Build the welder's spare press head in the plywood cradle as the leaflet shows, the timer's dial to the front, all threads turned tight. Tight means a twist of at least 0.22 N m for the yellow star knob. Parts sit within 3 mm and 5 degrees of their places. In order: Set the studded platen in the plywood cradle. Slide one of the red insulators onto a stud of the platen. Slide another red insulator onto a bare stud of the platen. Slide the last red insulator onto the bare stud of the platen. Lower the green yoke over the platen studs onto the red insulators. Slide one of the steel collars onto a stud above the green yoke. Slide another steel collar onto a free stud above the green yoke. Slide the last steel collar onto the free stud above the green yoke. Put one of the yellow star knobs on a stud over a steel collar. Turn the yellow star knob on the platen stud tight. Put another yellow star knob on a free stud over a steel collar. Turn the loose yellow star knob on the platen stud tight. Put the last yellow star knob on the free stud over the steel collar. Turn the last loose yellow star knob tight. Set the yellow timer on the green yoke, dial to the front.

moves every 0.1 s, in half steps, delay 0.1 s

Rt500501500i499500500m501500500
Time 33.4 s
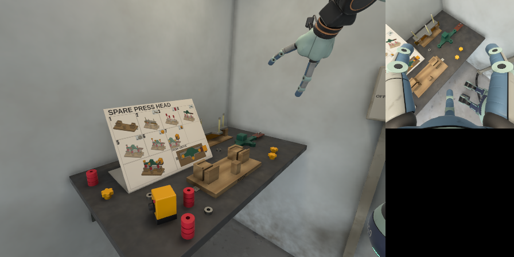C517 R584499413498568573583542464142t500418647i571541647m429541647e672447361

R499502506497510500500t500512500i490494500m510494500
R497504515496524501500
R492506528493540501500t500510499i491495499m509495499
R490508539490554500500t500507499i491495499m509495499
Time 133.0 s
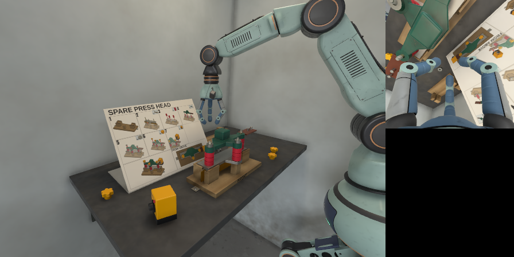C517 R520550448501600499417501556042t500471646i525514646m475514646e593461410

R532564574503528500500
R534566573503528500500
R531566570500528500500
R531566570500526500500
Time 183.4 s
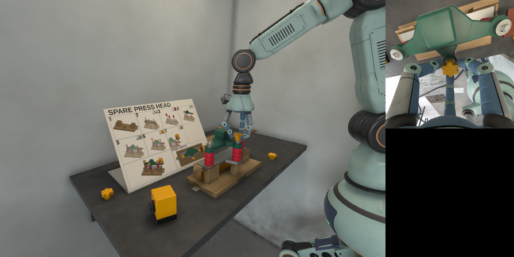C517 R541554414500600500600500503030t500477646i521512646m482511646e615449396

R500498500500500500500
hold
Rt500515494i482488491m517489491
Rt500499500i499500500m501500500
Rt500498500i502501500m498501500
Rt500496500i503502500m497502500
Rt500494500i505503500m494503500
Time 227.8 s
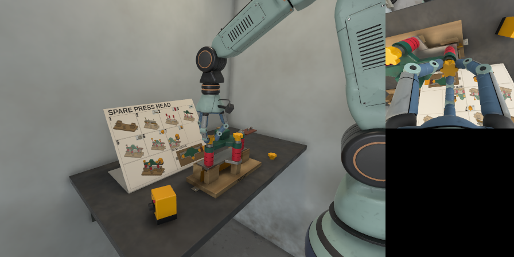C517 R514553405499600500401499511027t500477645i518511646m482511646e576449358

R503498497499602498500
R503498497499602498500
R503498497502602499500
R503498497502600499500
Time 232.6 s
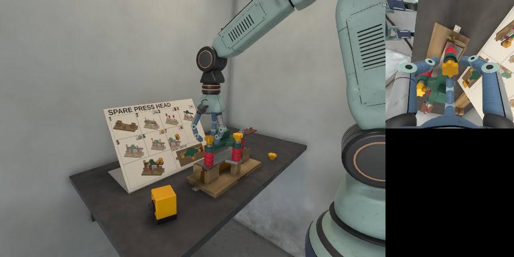C517 R515553405500600500423500564047t500469647i528516646m473516646e576449358

R500500500500400500500
R500500500500400500500
R500500500500398500500
R500500500500396500500
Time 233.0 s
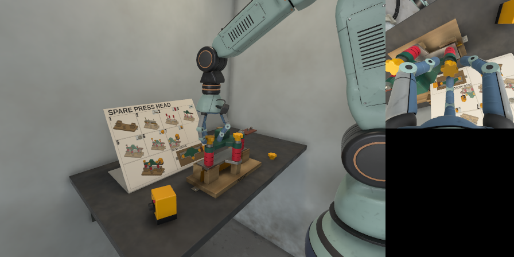C517 R515553405500600500400500494047t500469647i528516646m473516646e576449358

R500500500500398500500
R500500500498400501500
R500500500498400501500
R500500500500398500500
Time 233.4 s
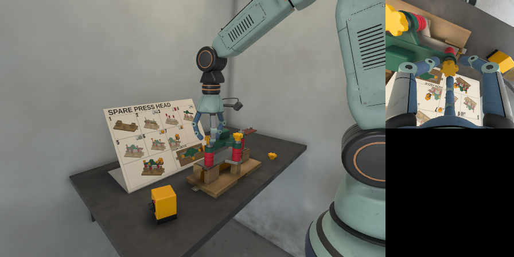C517 R515553405500600499432499427047t500469647i528516646m473516646e576449358

R500500500500398500500
R500500500498398501500
R500500500498398501500
R500500500500400500500
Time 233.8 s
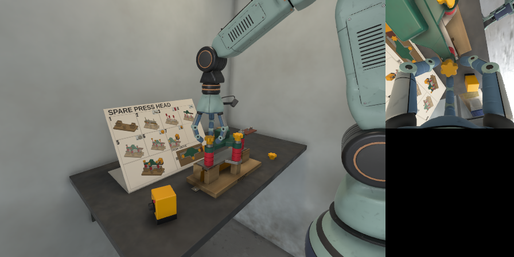C517 R515553405500600499502499400047t500469647i528516646m473516646e576449358

R500500500501410502500
R500500500501430502500
R500500500500454500500
R500500500
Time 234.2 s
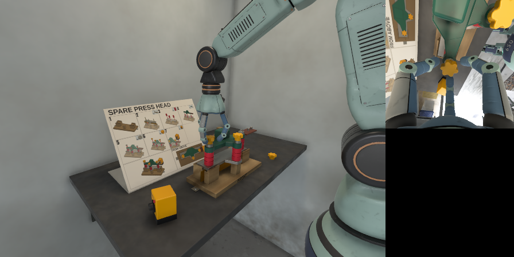C517 R515553405500600500558500419047t500469647i528516646m473516646e576449358

hold
R500500500500500500500
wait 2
Rt500505500i496498501m503498501
hold
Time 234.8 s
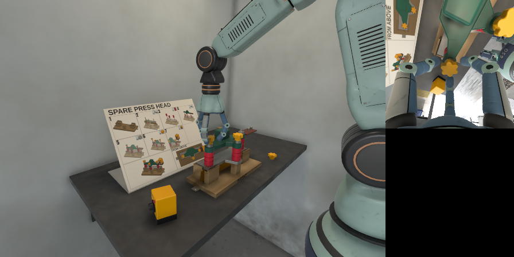C517 R515553405500600500562500421046t500470647i527515647m473516646e576449358

Rt500506500i495498500m504497500
Rt500505500i494497500m505497500
Rt500501500i494497500m505497500
Ri495497500m505497500
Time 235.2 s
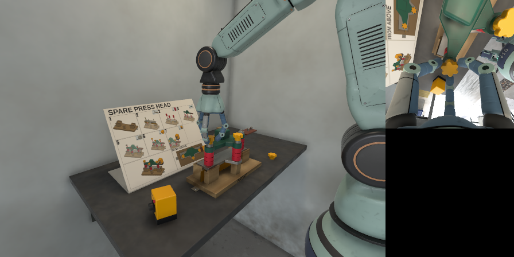C517 R514553405500600500562500421035t500475647i522513647m478513647e576449358

Rt500502499i498499499m501499499
Rt500514495i485491492m514492493
Rt500524489i473484483m526486484
Rt500531483i465480474m534481475
Rt500524488i471483482m528484483
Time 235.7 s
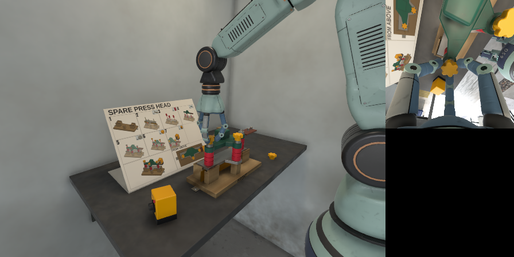C517 R515553405500600500561500421030t500477646i520512646m480511646e576449358

Rt500521490i475485485m524486486
R502500499500514500500
R502500499500538500500i475484485
R502500499500564500500
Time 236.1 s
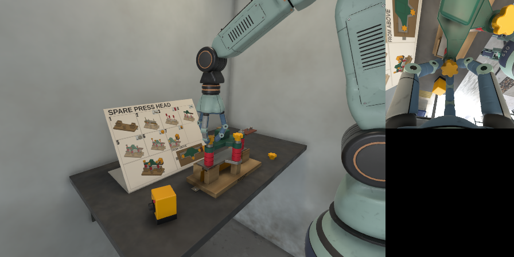C517 R515553405500600500551500414030t500477646i520511646m481511646e576449358

R500500500500586500500t500524488i471483481m527484483
R502500499500598500500t500526486i468482478m530482480
R502500499500600500500t500529484i466480475m532481477
R502500499499602498500
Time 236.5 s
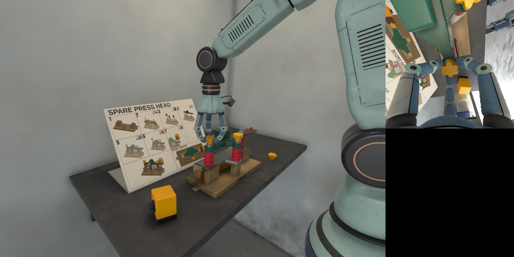C517 R514553405499600500485500401030t500477646i520511646m481511646e576449358

R502500499499602498500
R502500499502602499500
R502498499502604499500
R502498499500604500500
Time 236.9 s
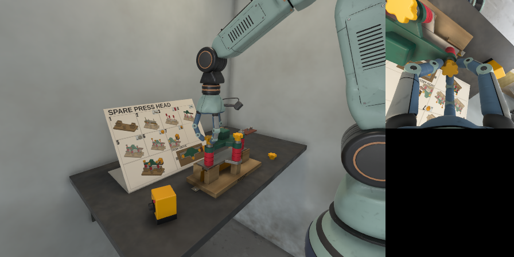C517 R514553405500600500420500440030t500477646i520512646m480511646e576449358

R502500499500602500500
R502500499500602500500
R502498499499600498500
R502498499499600498500
